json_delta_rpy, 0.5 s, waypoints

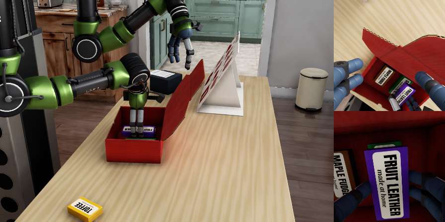R 279 62 78, 0 0 -100, 16 -99 0, 45, tips 0 -31 145, 12 31 147, -12 31 147. L 384 240 263, 0 1 -100, 64 -77 -1, 70, tips 0 44 145, 12 -43 147, -12 -43 147. Base. Camera 586 -920 600, -19 89 -41, 98 21 0

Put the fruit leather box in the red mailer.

{"right": {"position": {"x": 0.2, "y": -0.4, "z": -33.8}, "rotation": {"roll": -0.2, "pitch": -0.4, "yaw": -0.8}, "grip": 0.24, "thumb": {"thumb_x": 0.0, "thumb_y": 8.4, "thumb_z": -1.5}, "index": {"index_x": 0.0, "index_y": -6.8, "index_z": -1.0}, "middle": {"middle_x": 0.0, "middle_y": -7.7, "middle_z": -1.2}}, "left": {"position": {"x": 0.5, "y": -0.6, "z": 0.1}, "grip": 0.57, "thumb": {"thumb_x": 0.0, "thumb_y": 0.9, "thumb_z": -0.1}, "index": {"index_x": 0.0, "index_y": -0.3, "index_z": 0.0}, "middle": {"middle_x": 0.0, "middle_y": -0.3, "middle_z": 0.0}}, "base": {"forward": -0.2, "left": 0.0, "turn_left": 0.0}}
